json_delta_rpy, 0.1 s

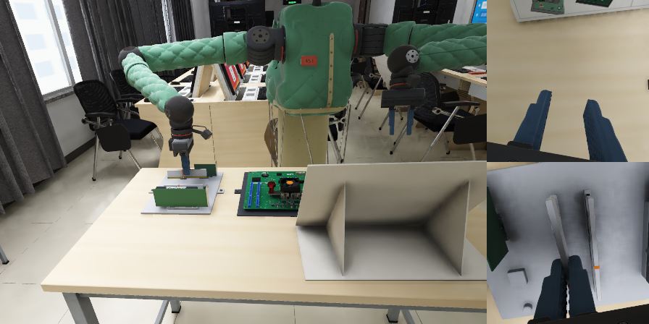R 554 -534 879, 3 -2 -100, 100 -2 3, 5. L 619 133 1006, 39 -8 -92, -38 -92 -8, 34. Base. Camera 1452 -335 1325, -90 -1 -43, 2 100 -5

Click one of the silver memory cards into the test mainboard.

{"right": {"position": {"x": 3.7, "y": 7.5, "z": 7.2}, "rotation": {"roll": -1.2, "pitch": -1.5, "yaw": 3.5}, "grip": 0.00}}
